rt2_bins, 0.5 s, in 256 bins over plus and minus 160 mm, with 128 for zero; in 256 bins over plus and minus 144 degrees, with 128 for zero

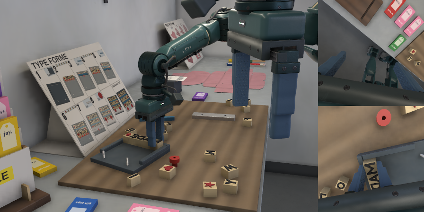R 510 -209 50, 0 0 -100, 54 84 0, 27. L 353 270 288, 0 0 -100, 18 -98 0, 110. Base. Camera 454 699 430, 5 -95 -30, -100 -4 -3

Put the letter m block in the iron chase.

0 128 128 127 128 128 128 158 128 128 128 128 128 128 0 128 128 128
